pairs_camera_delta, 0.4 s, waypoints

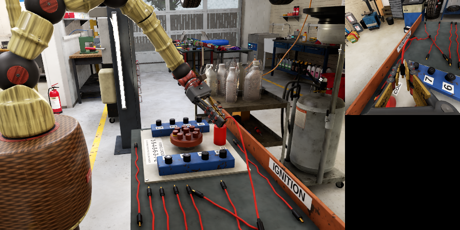R 193 18 1040, 55 75 -36, -79 34 -51, 14. Base. Camera 548, -4 -94 -34

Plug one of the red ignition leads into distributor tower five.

position x=-54 y=-44 z=+68 rotation rx=-19.7 ry=-1.8 rz=-13.1 grip=-14 | base forward=+0 left=+0 turn_left=+0.0
